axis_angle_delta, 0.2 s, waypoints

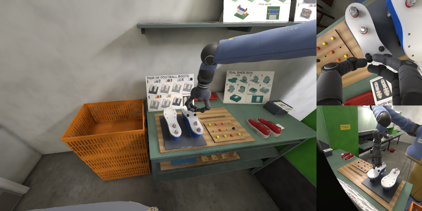R 710 -10 166, 0 0 -100, 6 100 0, 5, tips 0 -16 159, 15 16 161, -15 6 158. Base. Camera 137 28 639, 72 29 -64, 37 -93 0

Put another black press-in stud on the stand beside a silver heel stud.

position: -2.4 5.1 0.1; rotation: 0.68 0.32 0.66 0.8; gripper: 0.0; thumb: 0.0 0.4 -0.2; index: 0.0 -0.7 -0.3; middle: 0.0 0.1 0.0
base: 0.0 0.0 0.0
